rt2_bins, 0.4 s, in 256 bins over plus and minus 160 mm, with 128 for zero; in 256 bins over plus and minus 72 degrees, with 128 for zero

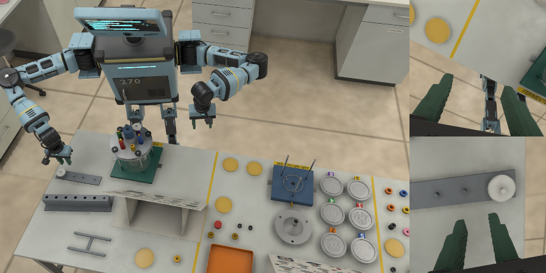R 387 -391 105, 0 1 -100, -15 -99 -1, 28. L 388 279 339, 0 -1 -100, 1 -100 1, 60. Base. Camera 1319 226 1539, -59 4 -81, 7 100 0

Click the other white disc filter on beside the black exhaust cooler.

0 134 99 106 127 128 129 191 128 128 128 128 128 128 116 128 128 128
